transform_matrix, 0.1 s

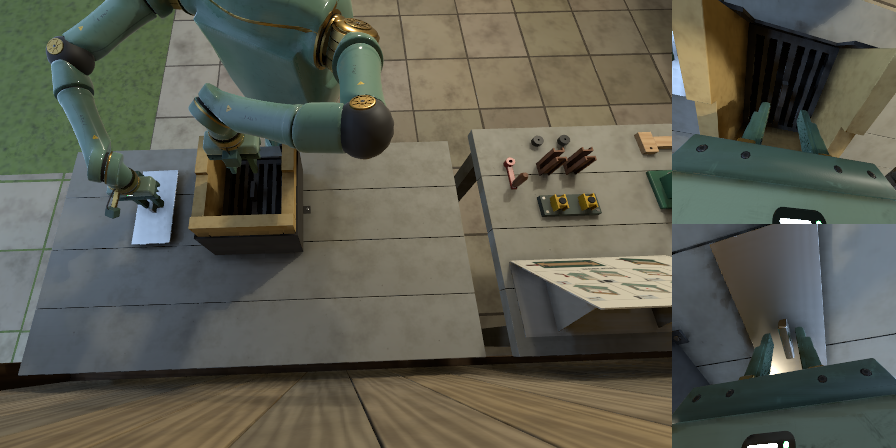R 564 -155 757, 0 1 -100, 52 -85 -1, 32. L 403 109 935, 1 0 -100, -51 86 -1, 40. Base. Camera 657 497 1645, -31 -16 -94, -47 88 0
right matrix: 0.854 0.521 -0.002 0.564 0.521 -0.854 0.011 -0.155 0.004 -0.011 -1.000 0.757; gripper: 0.032
left matrix: -0.862 -0.506 0.014 0.403 -0.506 0.862 -0.002 0.109 -0.011 -0.008 -1.000 0.935; gripper: 0.040
base: 0.000 0.000 0.000

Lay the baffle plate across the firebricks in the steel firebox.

right matrix: 0.854 0.521 0.003 0.564 0.521 -0.854 0.005 -0.155 0.005 -0.002 -1.000 0.756; gripper: 0.000
left matrix: -0.862 -0.507 0.009 0.404 -0.507 0.862 0.001 0.109 -0.008 -0.004 -1.000 0.971
